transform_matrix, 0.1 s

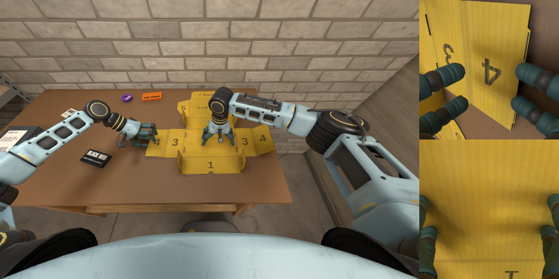R 480 -36 884, 0 0 -100, -2 100 0, 112, tips 18 -67 131, 19 65 131, -19 66 131, -19 -67 131. L 471 248 892, 1 -61 -79, -2 79 -61, 42, tips 19 30 114, 19 -28 112, -19 -28 112, -19 30 114. Base. Head 0 55. Camera 123 3 1402, 57 0 -82, 0 -100 0
right matrix: -1.000 -0.018 0.002 0.480 -0.018 1.000 0.001 -0.036 -0.002 0.001 -1.000 0.884; gripper: 0.112; thumb: 0.018 -0.067 0.131; index: 0.019 0.065 0.131; middle: -0.019 0.066 0.131; ring: -0.019 -0.067 0.131
left matrix: -1.000 -0.016 0.012 0.471 -0.020 0.793 -0.609 0.248 0.000 -0.609 -0.793 0.892; gripper: 0.042; thumb: 0.019 0.030 0.114; index: 0.019 -0.028 0.112; middle: -0.019 -0.028 0.112; ring: -0.019 0.030 0.114
base: 0.000 0.000 0.000
head: -0.002 0.963

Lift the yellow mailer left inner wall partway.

right matrix: -1.000 -0.017 -0.003 0.479 -0.017 1.000 -0.004 -0.036 0.003 -0.004 -1.000 0.876; gripper: 0.101; thumb: 0.019 -0.062 0.133; index: 0.019 0.063 0.133; middle: -0.019 0.064 0.132; ring: -0.019 -0.060 0.134
left matrix: -1.000 -0.017 0.011 0.472 -0.020 0.787 -0.616 0.241 0.002 -0.617 -0.787 0.904; gripper: 0.040; thumb: 0.019 0.030 0.113; index: 0.019 -0.028 0.113; middle: -0.019 -0.029 0.113; ring: -0.019 0.029 0.113
head: -0.005 0.962
